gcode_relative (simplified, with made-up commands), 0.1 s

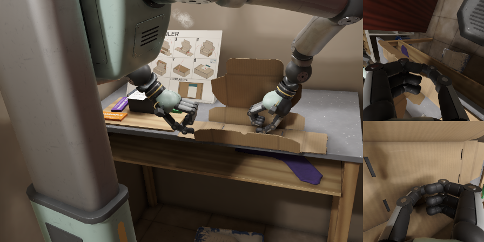R 490 -209 15, -15 45 -88, -10 88 47, 0, tips 0 4 143, 23 11 109, 0 11 108, -23 11 109. L 305 -47 80, 19 -58 -79, -26 75 -61, 0, tips 0 0 145, 23 -11 108, 0 -12 108, -23 -11 108. Base. Camera -510 -555 594, 75 49 -45, 51 -86 -9

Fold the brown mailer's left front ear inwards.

T1 G91 G1 X0.0 Y0.0 Z0.0 A0.0 B0.0 C0.0 S24.1
T2 G91 G1 X0.5 Y-0.8 Z-0.5 A0.0 B0.0 C0.0 S0.4
